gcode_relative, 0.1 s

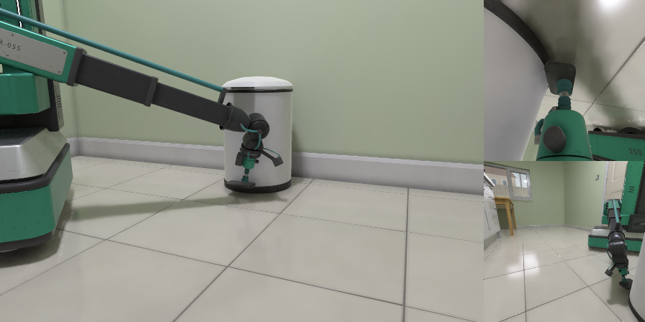R 32 775 58, -32 -9 -94, 83 -50 -23, 40. Camera 1096 375 371, -92 34 -21, 35 94 -1

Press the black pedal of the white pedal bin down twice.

G91 G1 X0.0 Y0.1 Z-7.4
